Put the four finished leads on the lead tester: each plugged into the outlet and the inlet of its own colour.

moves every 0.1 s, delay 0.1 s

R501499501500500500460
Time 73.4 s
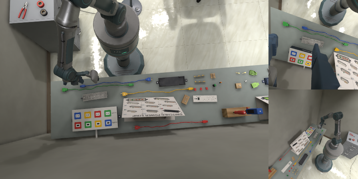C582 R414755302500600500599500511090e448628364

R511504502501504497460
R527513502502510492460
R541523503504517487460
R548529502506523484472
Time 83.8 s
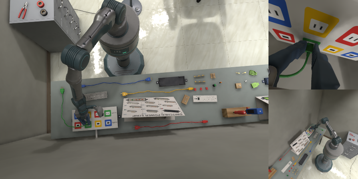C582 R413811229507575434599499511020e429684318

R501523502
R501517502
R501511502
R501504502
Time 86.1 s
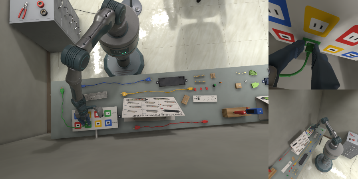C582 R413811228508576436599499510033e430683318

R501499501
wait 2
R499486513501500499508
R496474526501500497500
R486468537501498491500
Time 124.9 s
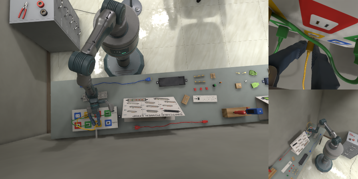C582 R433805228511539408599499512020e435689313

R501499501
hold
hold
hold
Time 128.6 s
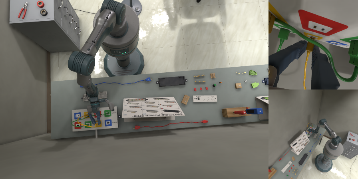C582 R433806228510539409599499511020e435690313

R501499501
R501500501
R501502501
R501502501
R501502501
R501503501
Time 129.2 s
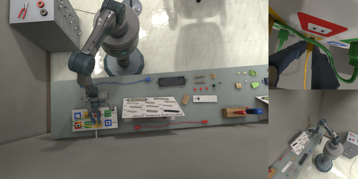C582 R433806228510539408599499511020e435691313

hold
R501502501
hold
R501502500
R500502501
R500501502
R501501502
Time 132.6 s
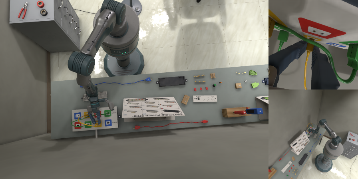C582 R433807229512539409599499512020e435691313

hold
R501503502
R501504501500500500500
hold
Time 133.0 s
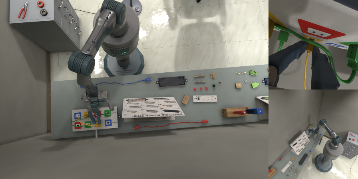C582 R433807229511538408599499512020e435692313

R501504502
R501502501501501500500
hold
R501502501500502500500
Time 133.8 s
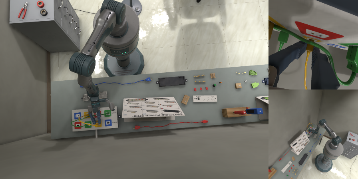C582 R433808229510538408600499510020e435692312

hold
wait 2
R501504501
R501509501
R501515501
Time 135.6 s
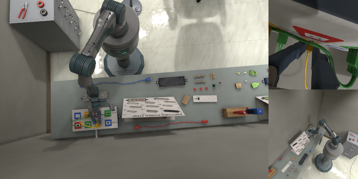C582 R433809228510538408599499510020e435694312

R500504503
R500510503
R500516503
R500522502
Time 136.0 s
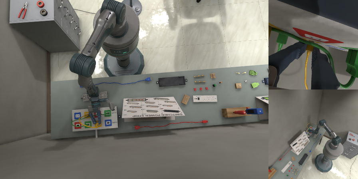C582 R433809229511535407599500511020e435696312

R500525502
R500526502
R500520503
R500512503
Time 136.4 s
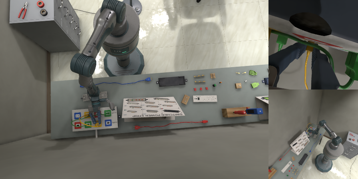C582 R433809228510533406599500511020e435698311

R501504503
R501498503
R501496503
hold
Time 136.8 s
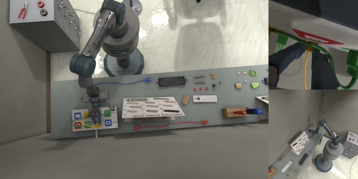C582 R433810228510538408599499510020e435694312

hold
hold
hold
R501498502
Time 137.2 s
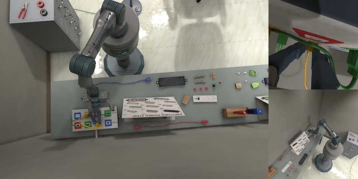C582 R433810228510538408599499510020e435694312

hold
hold
hold
R501498501
hold
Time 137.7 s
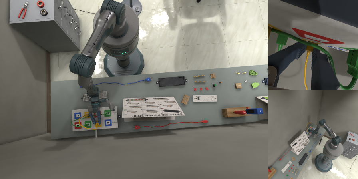C582 R433810228510538408599499510020e435694312

hold
hold
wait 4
R501498501500500500513
hold
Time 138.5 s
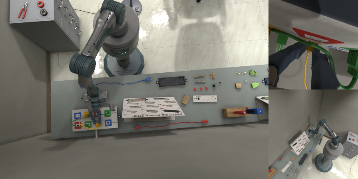C582 R433810228510538408599499510020e435694312

hold
R500499501
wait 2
R499488515502502499500
R498476529504506498500
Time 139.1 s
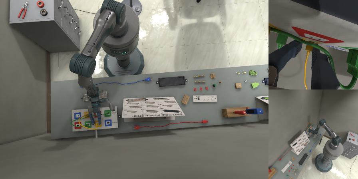C582 R433809228510538408599499510033e435692312

R495466542506514497500
R493468547508521496500
R489474551509526496500
R485480553509529496500
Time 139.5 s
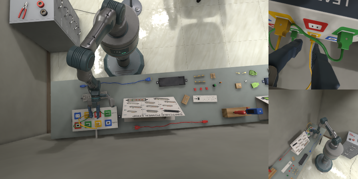C582 R430798245493546412599494489033e441673318

R481488555509530497500
R478493555508531498500
R476500555508531499500
R475505554507531499500
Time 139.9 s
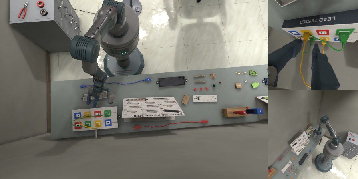C582 R422793266462557427586493449033e450662322

R475510553506531499500
R474512551506532500500
R475515548505532500500
R475518545504532500500
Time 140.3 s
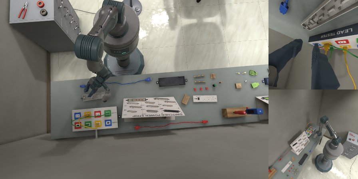C582 R411798289435563458553498415033e454664320

R476524540502531500500
R478528534501530500500
R484530523500524500500
R489528512500517500500
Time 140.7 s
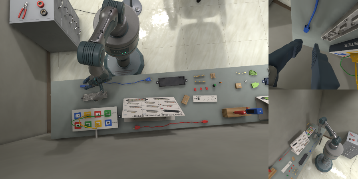C582 R402809302424564487517500401033e452674315

R494517505
R498506502500503500500
hold
hold
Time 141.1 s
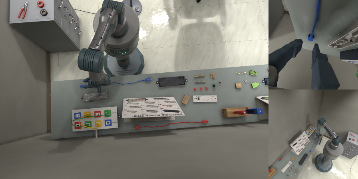C582 R400814303423564493509500400033e451678313

hold
R496511500500499500500
R490522500500498500500
R485522501
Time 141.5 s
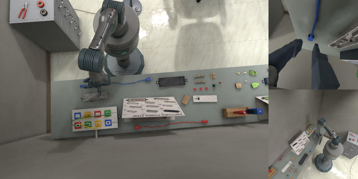C582 R399817303424564492510500400033e449683312

R483512502500499500500
R488506502
R494505501
hold
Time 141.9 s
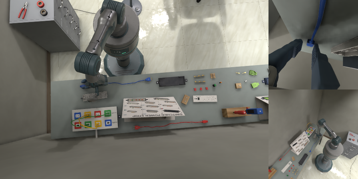C582 R393823303424564492511500401033e443687311

hold
R501498501
R501498501500500500479
hold
hold
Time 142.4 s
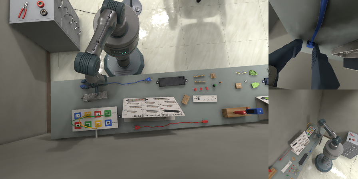C582 R393823303424564492511500401030e443687311

hold
hold
hold
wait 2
R495481500498501500500
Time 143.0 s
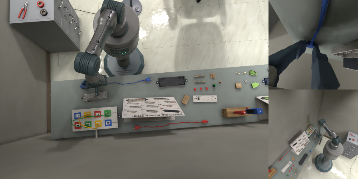C582 R393823303424564492511500401020e443687311

R490461498495502501500
R484443497493503502500
R482437496492504503500
R481433495490504504500
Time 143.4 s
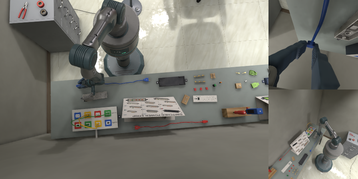C582 R388804302422562489508492401020e441670320

R481432495489504504500
R481431496489504505500
R481431496489505505500
R481431496487506504500
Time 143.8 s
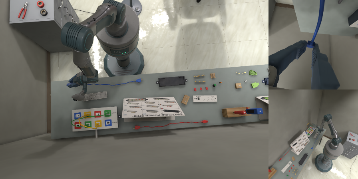C582 R380777300418556484503477403020e442650334

R481431495485507502500
R482432495482510499500
R485433493478513495500
R495436485475513490500
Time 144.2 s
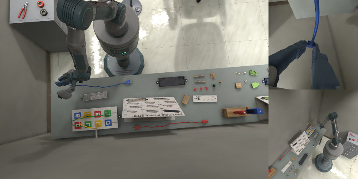C582 R373751297417553482490454412020e446635352

R507441476474511487500
R526460465476506484500
R542481457479502481500
R552502454482500478500
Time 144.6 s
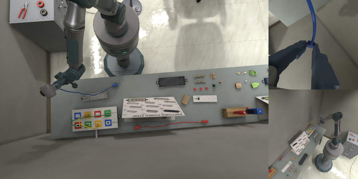C582 R381734285427562472468433433020e453627364

R556513455484500476500
R557519458486500476500
R557520459486500475500
R557521459487500475500
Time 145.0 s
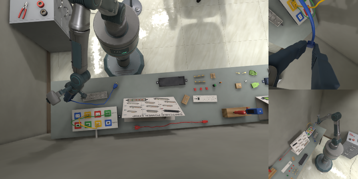C582 R405742264452577457442436450020e456628360

R557522460487500475500
R556524460488501475500
R555527461488503475500
R551534464490504476500
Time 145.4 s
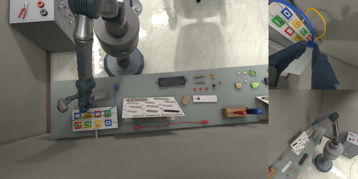C582 R424750249474580446424449460020e457633351

R548542467491505476500
R541551472493507476500
R534557477494509477500
R525563484494511479500
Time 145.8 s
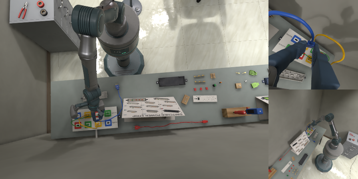C582 R441768236494579439408473473020e456645336

R518566489495512480500
R512564493497511483500
R509558495498510487500
R507549498499507492500
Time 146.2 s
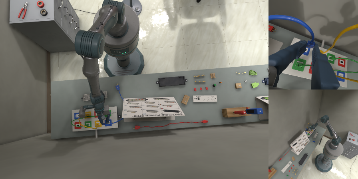C582 R446795231503576434400496491020e454662321

R506538500500504496500
R503521501501501498500
hold
R501500502
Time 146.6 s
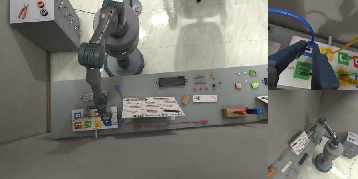C582 R447803230504576435400499493020e453670317

hold
hold
hold
hold
R500507503500501500500
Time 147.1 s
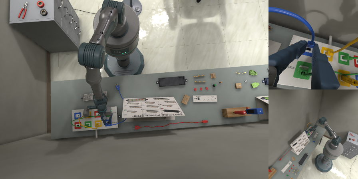C582 R447803231504576435400499493020e453670316

R500515505
R501513504
R501504502499500501500
hold
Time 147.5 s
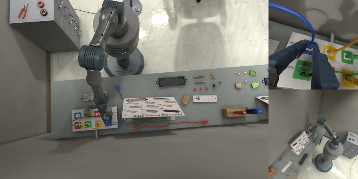C582 R447808231503576435400499494020e453673315

hold
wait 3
R501500501
R501501501
R501501501
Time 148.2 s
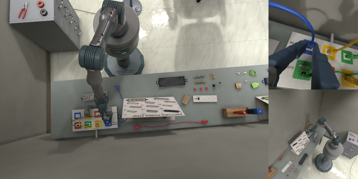C582 R447808231503576435400498493020e453674315

hold
R501501502
hold
R501501501
hold
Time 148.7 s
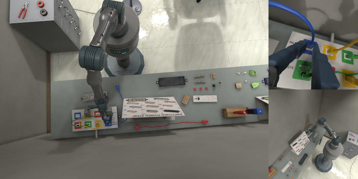C582 R447808232503576435400498493020e453674315

R501501501
hold
R501502501
R500502501
R500502502
R501501502
